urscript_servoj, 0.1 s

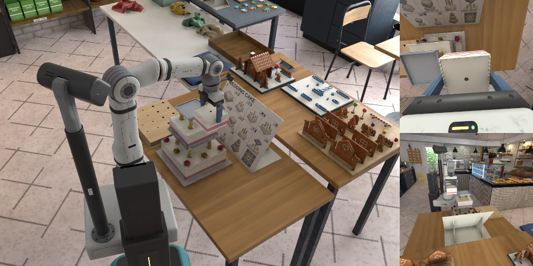R joints 68 -5 110 -1 74 3, 197 -345 377, -1 -1 -100, -94 -33 2, 100. Torso joints 495. Base. Camera -964 11 1330, 73 -19 -66, -25 -97 1
servoj([1.1823, -0.0837, 1.9266, -0.0164, 1.2956, 0.0536])
rq_move(24)
set_torso([0.495])
set_base([0.000, 0.000, 0.0000])

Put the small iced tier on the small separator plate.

servoj([1.0573, -0.0499, 1.8378, -0.0093, 1.3514, 0.1755])
rq_move(47)
set_base([0.000, 0.000, -0.0001])
